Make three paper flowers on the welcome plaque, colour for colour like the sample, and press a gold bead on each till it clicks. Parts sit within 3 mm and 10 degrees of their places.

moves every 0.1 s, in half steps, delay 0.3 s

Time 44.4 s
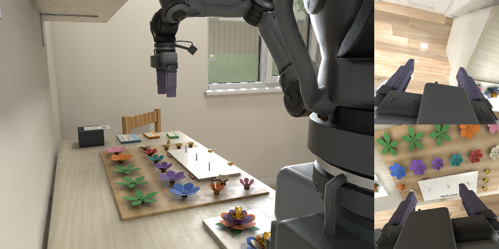C511 R483520501500600500464500593094e559452512 L521539277500600500465500594094e594468291

hold
E509503
E531510
E563520
E595531
E621539
E636545
E639545
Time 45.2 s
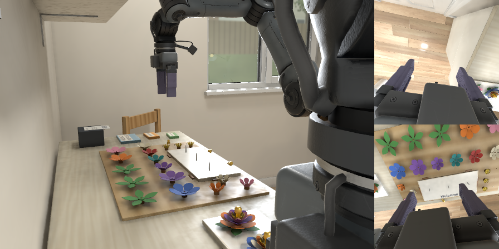C511 R483520501500600500464500593094e559452512 L521539277500600500465500594094e594468291

E629542
E606534
E574524
hold
hold
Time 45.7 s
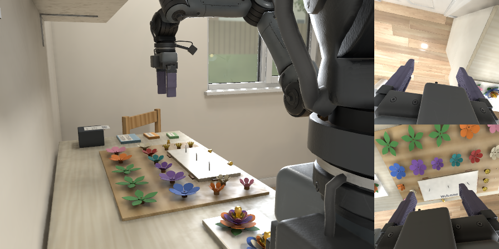C511 R483520501500600500464500593094e559452512 L521539277500600500465500594094e594468291

hold
hold
hold
hold
hold
R501510496496496499500 L502508511504506501500e512498496
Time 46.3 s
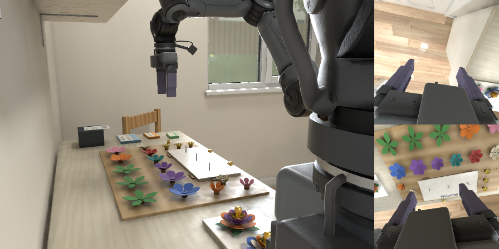C511 R483520501500600500464500593094e559452512 L521539277500600500465500594094e594468291

R505522493493488497500e504504508 L508518524509514505500e528496489
R510542491487480495500e505508515 L521528546512526507500e548506473
R515556489481474495500e501522530 L536534565515534510500e560518460
R518560487478470496500 L545534574515534510500e564532454
R518560485478468496500 L553528575512534509500
R517560483477470498500 L559526571508534507500
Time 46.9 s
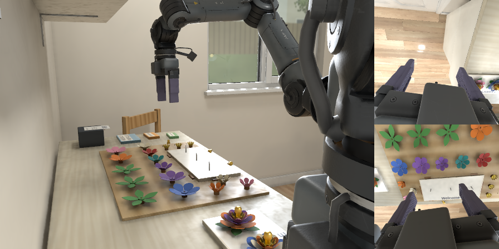C511 R485527499503600492454508589094e559453514 L524544284497600507479492597094e599468288

R517560483477472500500 L563526571507532505500
R519558484478472500500 L566528568505532504500
R520558482480472501500 L567528566504532506500
R518558479483472504500 L567530566502534507500
R518556479485474505500e498548533 L563532564500534506500
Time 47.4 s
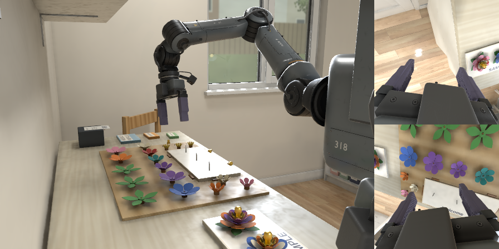C511 R490544495510596473432527568094e559464526 L540552304494598518512483598094e616477277

R515544484488480504500 L551526553502528507500
R509532488492488504500 L535518539502520507500
R503516493495494502500 L516510519500512504500
R501504498
hold
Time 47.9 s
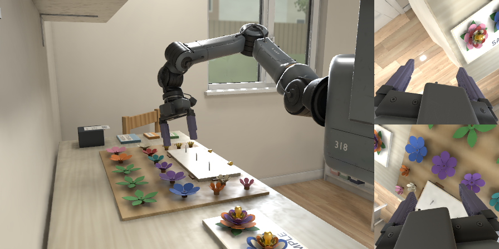C511 R494558490515592462417532546094e558476534 L556559321492598520540484590094e627485272

hold
hold
B500496500
B500489500
L499500504 B500481500
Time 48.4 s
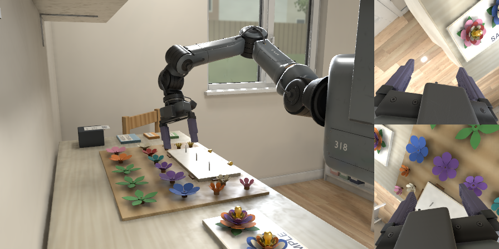C511 R495559489515591461416532545094e558477535 L557560322492597521544485589094e628487272

B500474500
B500467500
B500460500
B500454500
B500449500
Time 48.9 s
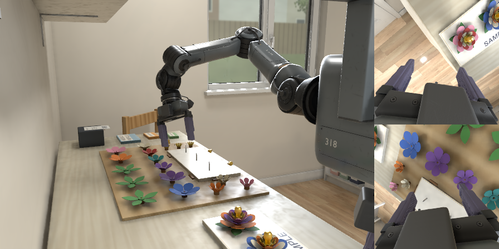C511 R492559498515591461417532545094e555477542 L554560331492597521544485589094e626487279

B499444500
B499439500
B500436500
B500434500
B500431500
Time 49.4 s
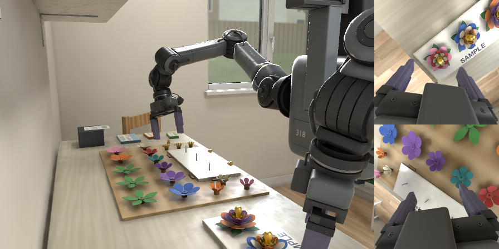C511 R482559524515591461417532545094e546477567 L544560357492597521544485589094e617487303

B500430501
B500430501
B500431500
B500432500
B499434500
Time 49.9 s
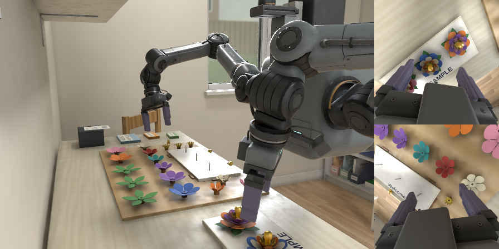C511 R468559560515591461416532545094e533477602 L531560393492597521543485589094e604487338

B499438500
B500442500
B500446500
B500451500
B500456500
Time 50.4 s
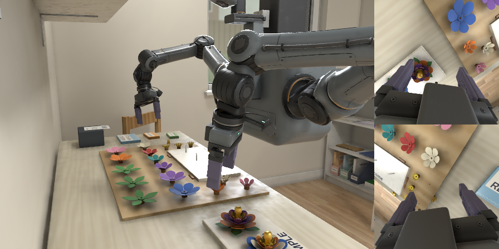C511 R456559594515591461417532545094e520477637 L519560427492597521543485589094e591487373

B500463500
B500470500
B500477500
B500484500
B500492500
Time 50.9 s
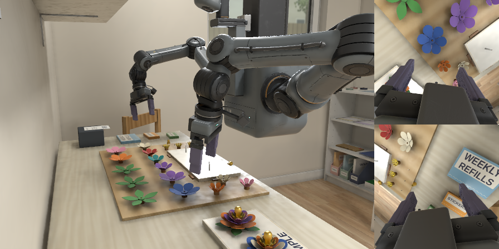C511 R447559617515591461416532545094e511477661 L510560450492597521543485589094e582487398

hold
hold
hold
hold
hold
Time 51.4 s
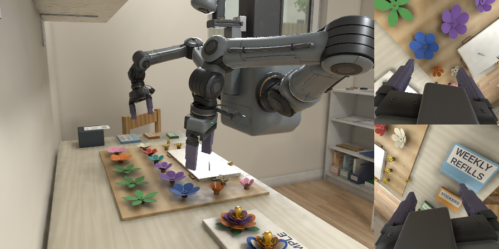C511 R445559622515591461416532544094e508477668 L508560455492597521543485589094e579487405

hold
hold
hold
R500498500
R500494500
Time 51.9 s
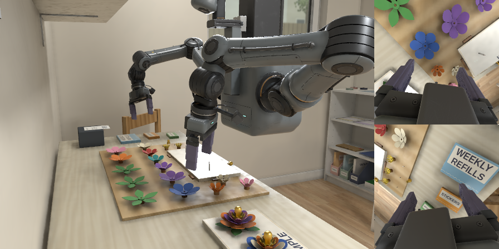C511 R445559622515591461416532545094e508477668 L508560455492597521543485589094e579487405

R500492500e500492500 Le498494499
R500490500e499488502 L500502500
R500488500e499486502
R500486500e500486500
R500484500e500484500 Le497490497
R500482500e500480500 Le497488497
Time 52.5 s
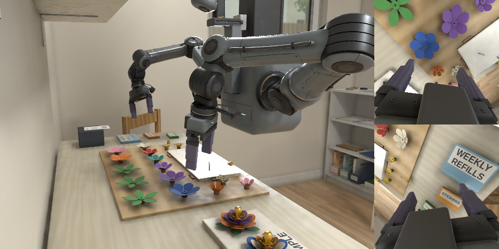C511 R445557622515591461416532545094e508476668 L508560455492597521543485589094e579486405

R500478500e500478500 Le497486497
R500476500e500476500 Le494484498
R500474500e500474500 Le494482498
R500472500e500472500 Le494480498
R500470500e500470500 Le493480497
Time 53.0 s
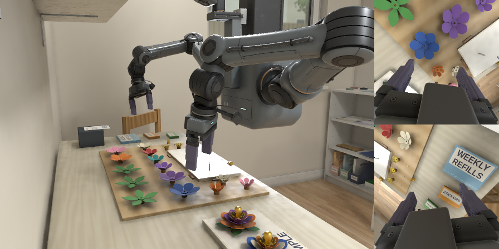C511 R445552622515591461417532545094e508471668 L508560455492597521543485589094e578482404

R500468500e500468500 Le491478496
R500468500e500466500 Le491478496
R500466500e500466500 Le491476496
R500464500e500464500 Le491474496
R500462500e500462500 Le489474496
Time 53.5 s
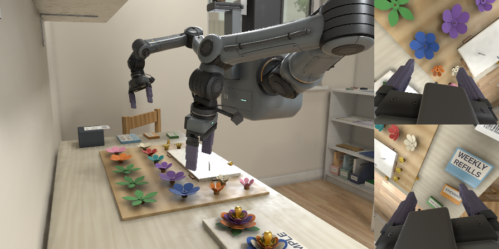C511 R445544622515591461416532545094e509463668 L508560455492597521543485589094e576477403

R500460500e500460500 Le488474498
R500460500e500460500 Le488472498
R500458500e500460500 Le486472497
R500456500e500458500 Le486472497
R500456500e500458500 Le486472497
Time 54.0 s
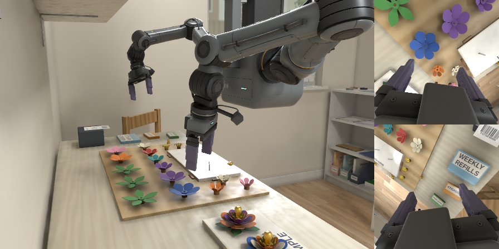C511 R445534622515591461416532545094e509452668 L508560455492597521543485589094e573470402

R500456500e500458500 Le485472499
R500456500e501456498 Le485474499
R500456500e501458498 Le485474499
R500460500e500462500 Le485474499
R500460500e500462500 Le484476498
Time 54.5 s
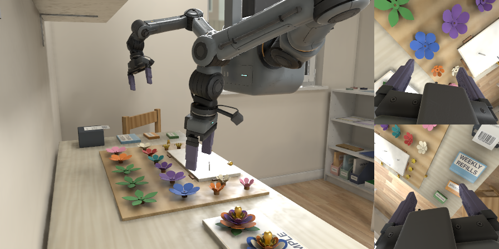C511 R445522622515591461416532545094e509441668 L508560455492597521544485589094e569462401

R500460500e500460500 Le483476500
R500460500e500460500 Le483476500
R500462500e500460500 Le483476500
R500460500e500460500 Le483476500
R500460500e500460500 Le483476500
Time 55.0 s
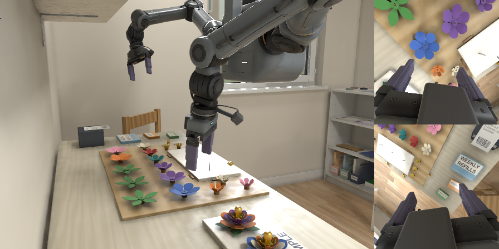C511 R445510622515591461416532545094e509429668 L508560455492597521543485589094e564455401

R500458500e500460500 Le482476502
R500462500e500462500 Le482478502
R500462500e500462500 Le485480501
R500462500e500462500 Le484480503
R500464500e500462500 Le484480503
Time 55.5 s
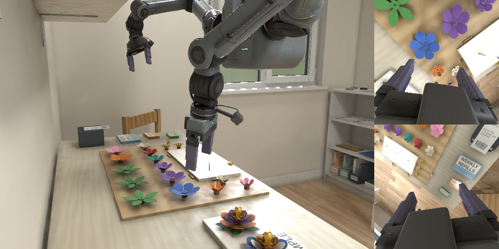C511 R445499622515591461416532545094e509418668 L508560455492597521543485589094e559448401

R499462502e500462500 Le484482503
R500462500e500462500 Le484482503
R500462500e500462500 Le483482504
R500462500e500462500 Le483482504
R500464500e499462502 Le483482504
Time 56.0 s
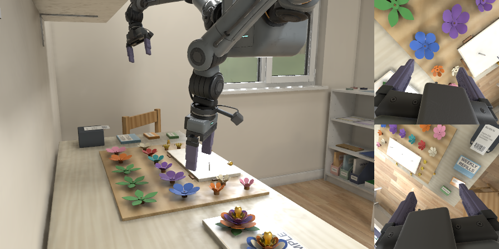C511 R445488622515591461417532545094e509407668 L508560455492597521544485589094e554443402

R500466500e497462501 Le483482504
R500468500e497464501 L500498500e483482506
R500468500e497466501 Le485484507
R500470500e499468502 Le487486506
R500472500e500472500 Le490488505
